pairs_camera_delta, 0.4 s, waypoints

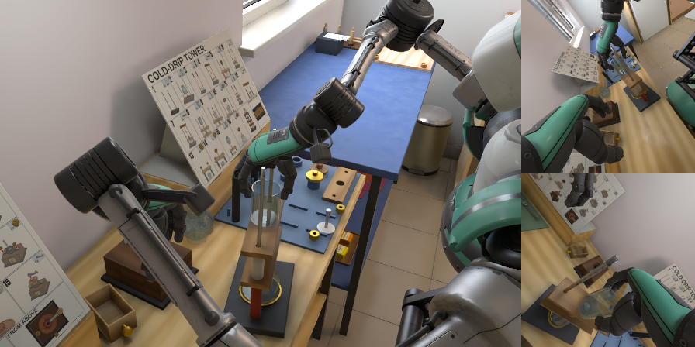R 10 32 864, -4 75 66, -99 -13 9, 49, tips 15 14 124, 24 78 126, 6 77 125, -10 43 56, -22 41 51. L -138 111 665, -4 83 55, -19 53 -82, 66, tips 15 -6 124, 24 -86 125, 6 -87 126, -10 -40 66, -21 -39 60. Base. Camera 1565, 4 -83 -55

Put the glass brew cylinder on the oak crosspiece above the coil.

R: position x=+0 y=+6 z=+4 grip=-14 thumb thumb_x=+1 thumb_y=+15 thumb_z=-2 index index_x=-1 index_y=-8 index_z=-1 middle middle_x=+0 middle_y=-8 middle_z=-2 ring ring_x=+0 ring_y=+0 ring_z=+0 little little_x=+1 little_y=-1 little_z=+1 | L: position x=+0 y=+0 z=+0 thumb thumb_x=+0 thumb_y=+0 thumb_z=+0 index index_x=+0 index_y=+0 index_z=+0 middle middle_x=+0 middle_y=+0 middle_z=+0 ring ring_x=+0 ring_y=+0 ring_z=+0 little little_x=+0 little_y=+0 little_z=+0 | base forward=+0 left=+0 turn_left=+0.0
